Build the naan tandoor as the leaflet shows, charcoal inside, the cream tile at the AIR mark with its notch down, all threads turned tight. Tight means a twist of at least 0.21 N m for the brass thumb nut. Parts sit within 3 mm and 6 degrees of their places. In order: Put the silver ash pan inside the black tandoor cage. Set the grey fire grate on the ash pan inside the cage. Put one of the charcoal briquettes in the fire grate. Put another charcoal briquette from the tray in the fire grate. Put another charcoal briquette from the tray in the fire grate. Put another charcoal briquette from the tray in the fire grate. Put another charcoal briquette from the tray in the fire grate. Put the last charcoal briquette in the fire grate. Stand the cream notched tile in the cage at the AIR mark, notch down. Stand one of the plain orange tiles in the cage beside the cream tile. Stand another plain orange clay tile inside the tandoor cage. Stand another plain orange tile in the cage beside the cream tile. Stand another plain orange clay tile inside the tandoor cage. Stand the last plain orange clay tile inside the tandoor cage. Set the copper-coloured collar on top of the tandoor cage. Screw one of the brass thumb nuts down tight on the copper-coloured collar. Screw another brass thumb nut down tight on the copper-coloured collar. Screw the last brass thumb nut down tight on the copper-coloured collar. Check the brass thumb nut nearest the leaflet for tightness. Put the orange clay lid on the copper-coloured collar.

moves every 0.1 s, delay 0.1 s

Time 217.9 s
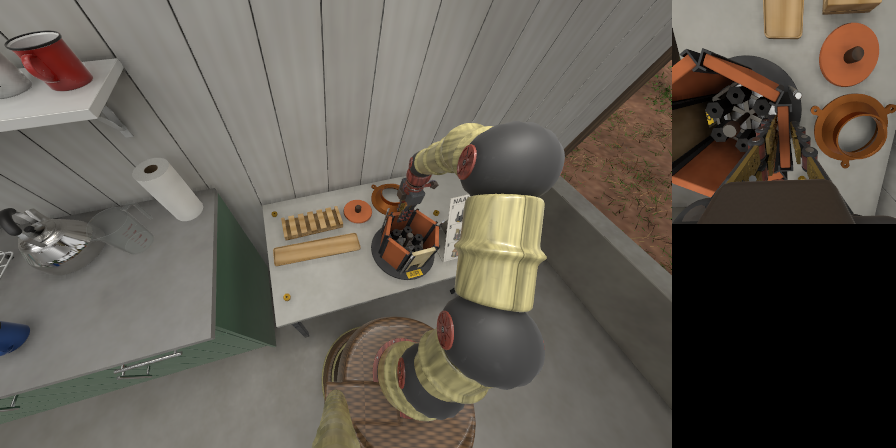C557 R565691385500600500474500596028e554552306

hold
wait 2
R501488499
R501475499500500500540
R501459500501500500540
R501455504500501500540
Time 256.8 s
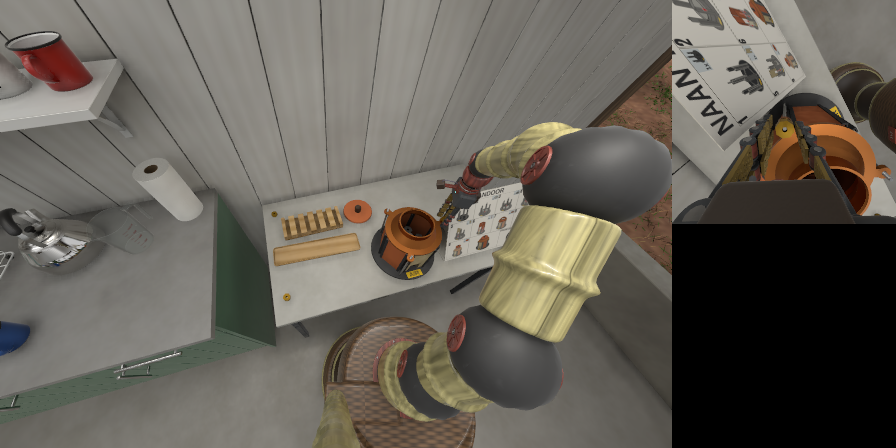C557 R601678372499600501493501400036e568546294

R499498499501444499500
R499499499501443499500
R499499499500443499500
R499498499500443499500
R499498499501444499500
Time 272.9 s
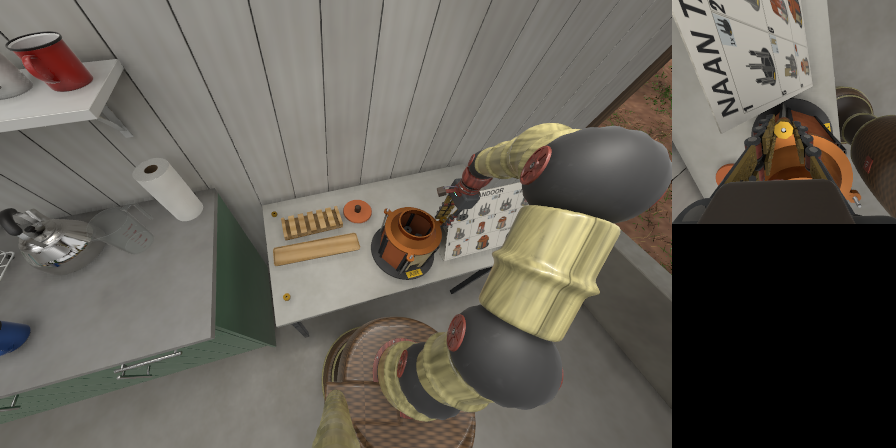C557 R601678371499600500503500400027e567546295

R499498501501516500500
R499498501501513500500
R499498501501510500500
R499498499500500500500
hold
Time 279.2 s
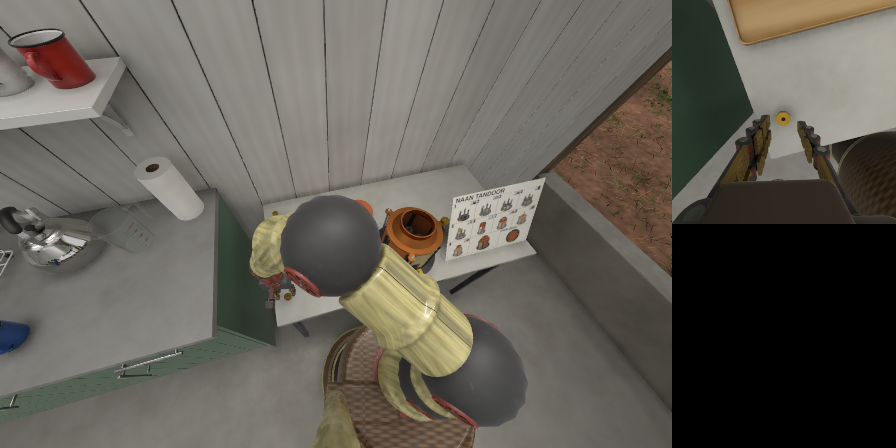C557 R451714311501600500600499504044e497556280

hold
R501499499
hold
hold
hold
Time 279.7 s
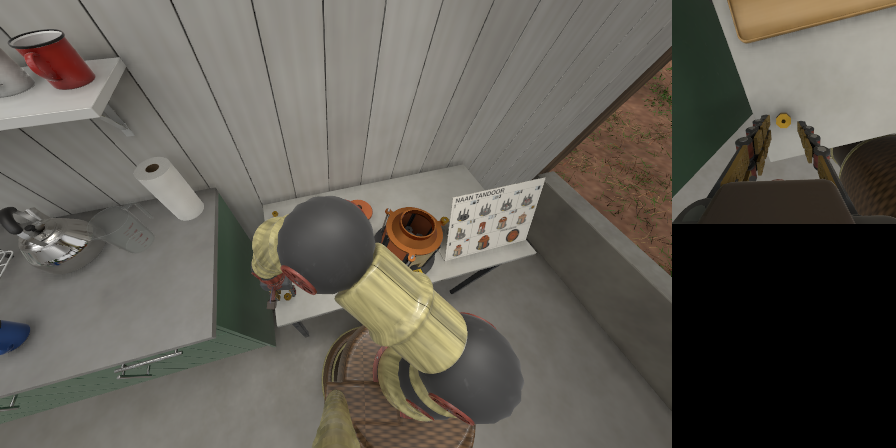C557 R450715311500600500600500503044e496557281

R502499499
hold
hold
hold
R501508499500502500500
R501518499500504500500
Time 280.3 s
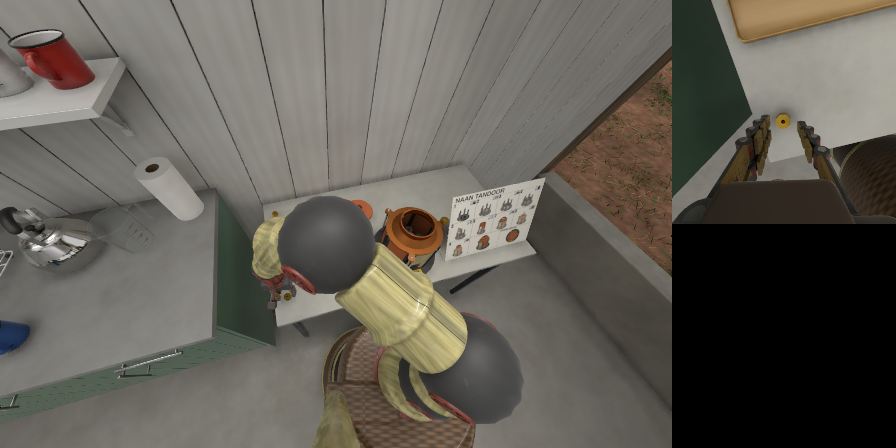C557 R450716311500600500600500503044e496557281

R501523499
R500519500
R501511499
hold
hold
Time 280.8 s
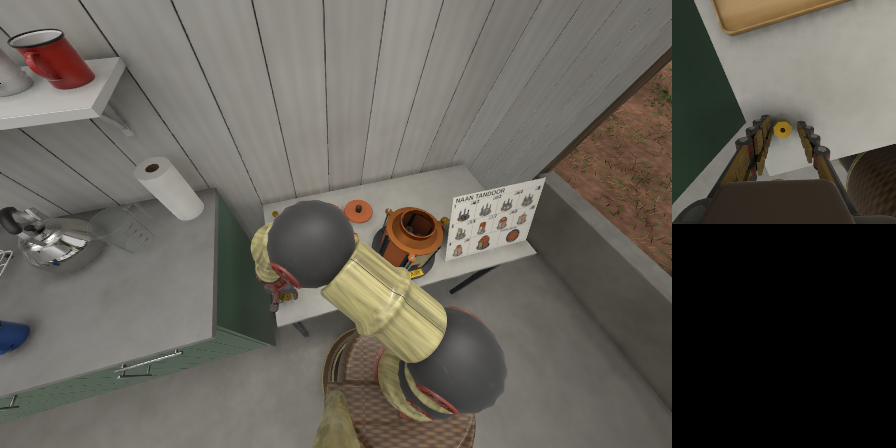C557 R451725311500600500600500500044e492563284

R501498499500501500475
hold
hold
hold
hold
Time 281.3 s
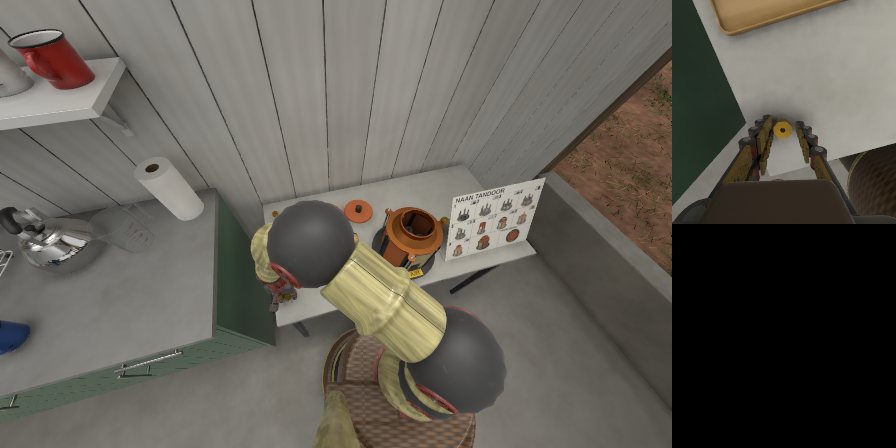C557 R451725311500600500600500499030e492563284

hold
hold
hold
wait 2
R501486499501498500500
R504473500501496500500
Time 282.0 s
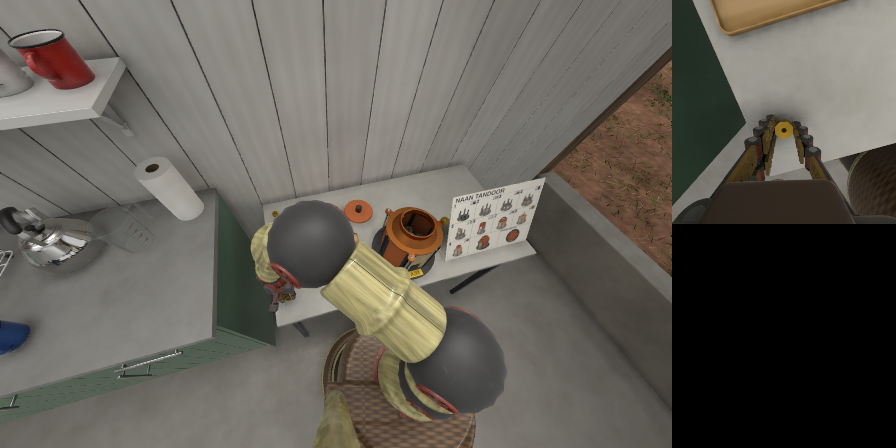C557 R451724311501600500600499499027e492562283

R514461502500492500500
R527458504499488500500
R538459507500484500500
R545463508500483499500
R548467509500481499500
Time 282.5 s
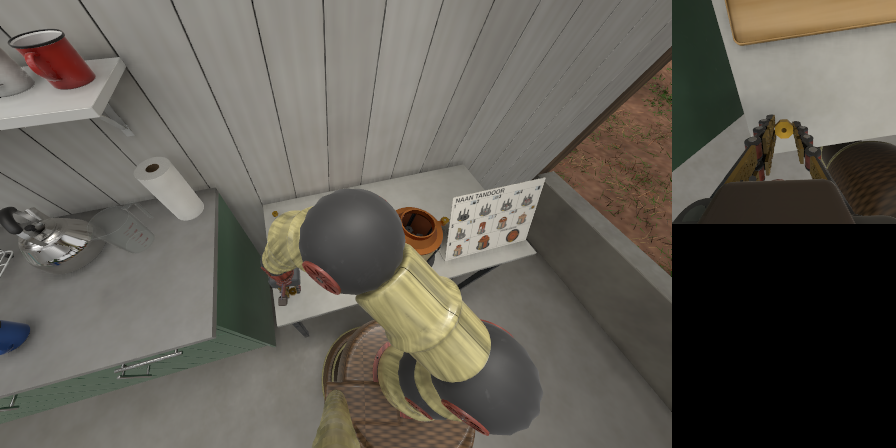C557 R462706313499600500598501518027e509548277

R549470510500481498500
R550474510500480498500
R550476509500480498500
R549477509500480499500
R549477509500480499500
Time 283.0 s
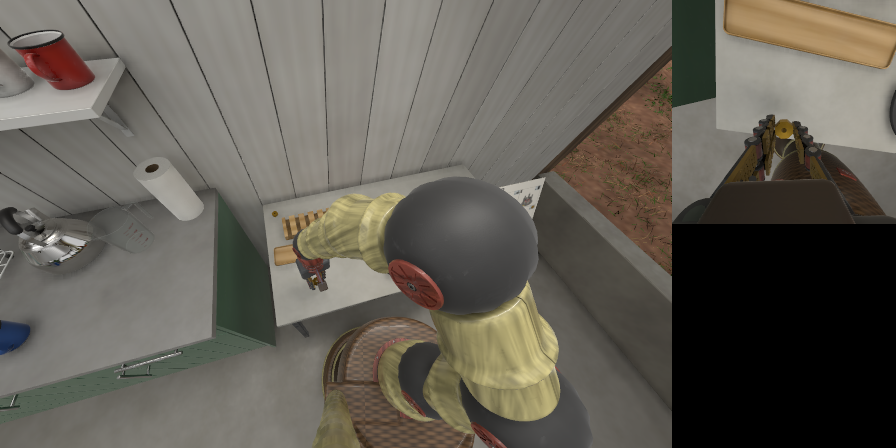C557 R485693318500600500587500550027e528539270

R549478508500480498500
R548478508501480498500
R547478509501479498500
R547478509500479498500
R548477509500480498500
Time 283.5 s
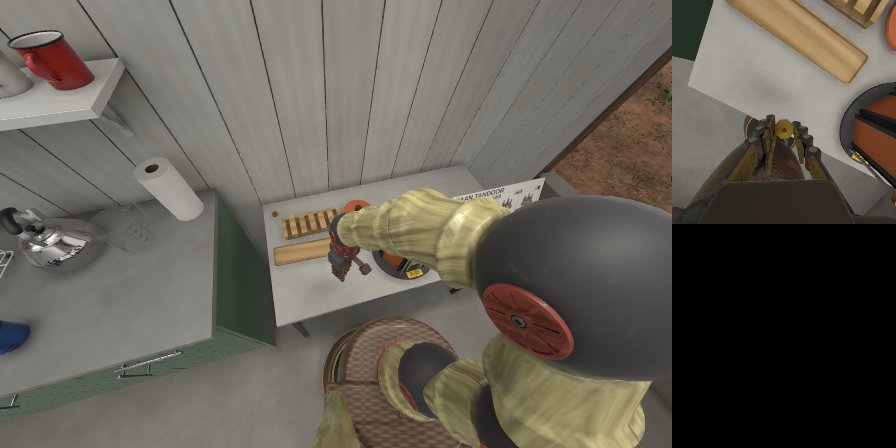C557 R508683323500600500564500577027e540534260

R549478509500480498500
R549477509500480499500
R550477509500480499500
R552477509500480498500
R554478509500480498500
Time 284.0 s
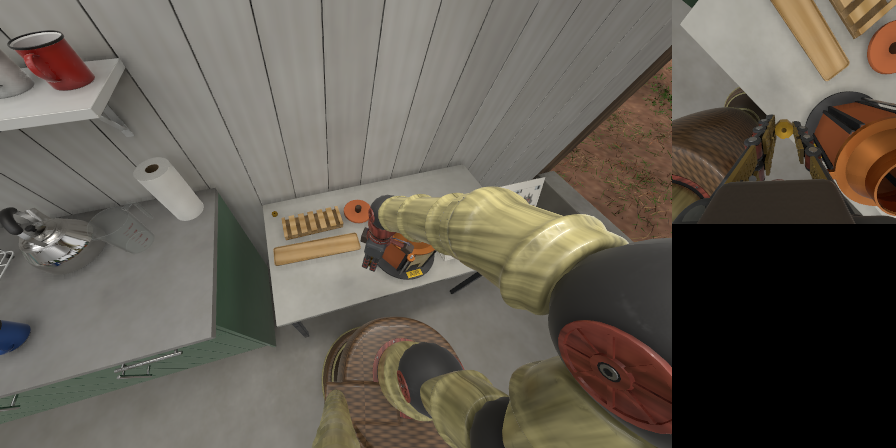C557 R532672328500600500534500594027e545532251

R555480510500481498500
R555484511500482498500
R554494510500483498500
R549505508500485498500
R533516505500489499500
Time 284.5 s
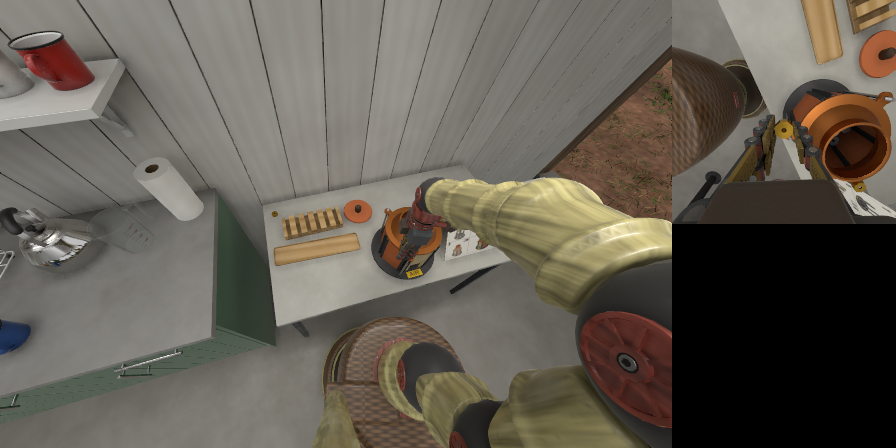C557 R558666333501600500503500600027e547531253

R515520502501494499500
R504515500
R500505499501499499500
hold
hold
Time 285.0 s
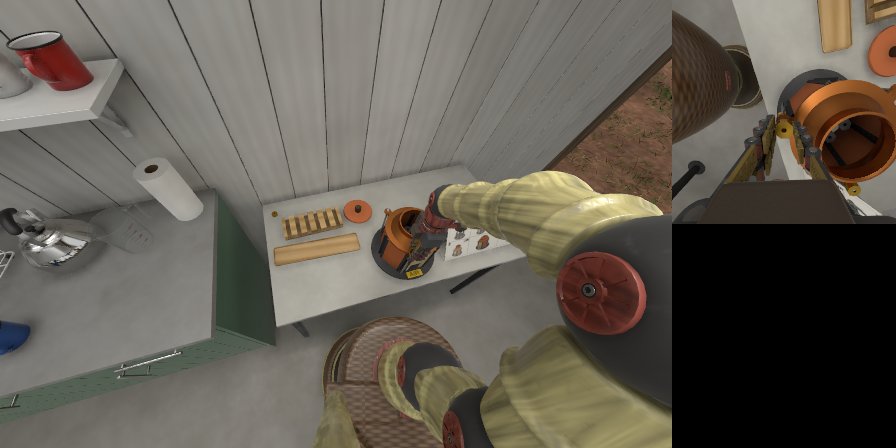C557 R564672334502600501495499600027e548532257

hold
R501500499
R502502499
R501503498
R501504499
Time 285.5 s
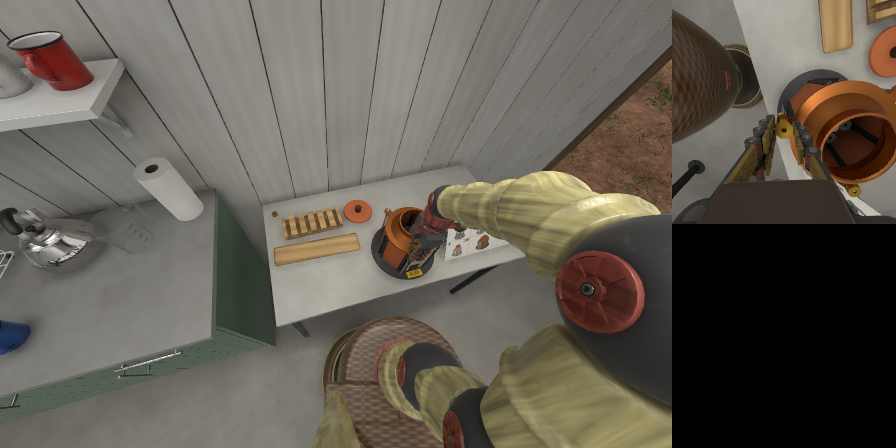C557 R564673334502600501495499600027e548533258

R501504499
R501504499
R500503499
R500503499
R500503499
